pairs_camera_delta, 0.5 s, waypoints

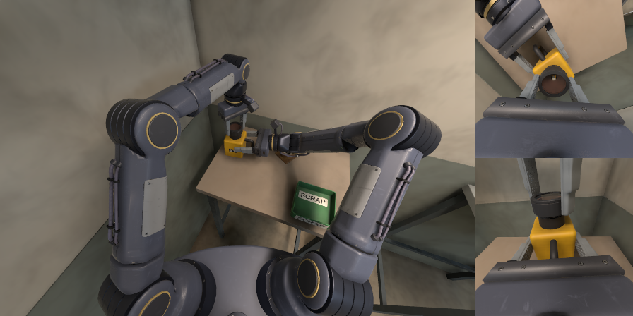R 12 -68 718, -94 -6 32, 26 -76 60, 78. L -8 -113 670, 0 62 79, -82 45 -35, 57. Base. Camera 1408, 0 -62 -79

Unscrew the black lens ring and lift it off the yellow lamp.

R: position x=+0 y=+0 z=+0 rotation rx=+0.0 ry=+0.2 rz=+0.1 grip=-12 | L: position x=+0 y=+0 z=+0 rotation rx=-0.1 ry=-38.8 rz=-49.1 grip=-11 | base forward=+0 left=+0 turn_left=+0.0
